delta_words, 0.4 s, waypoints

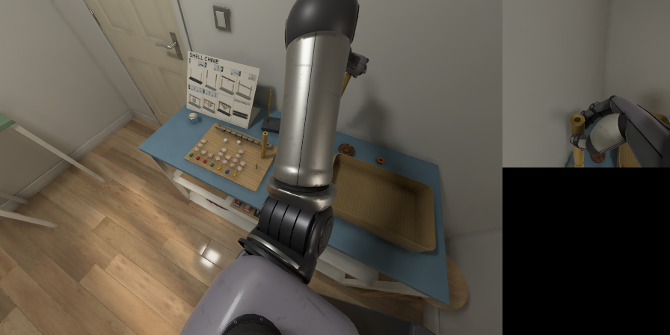R 354 313 603, 36 64 68, 88 0 -47, 16, tips 12 22 105, 21 50 106, 6 51 105, -8 34 51. Base. Head -55 58. Camera 1492, 0 85 53, 100 0 0

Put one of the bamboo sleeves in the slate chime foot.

R right 10 down 6 away 21 close 15t502507498i499495499m500500500r500500501
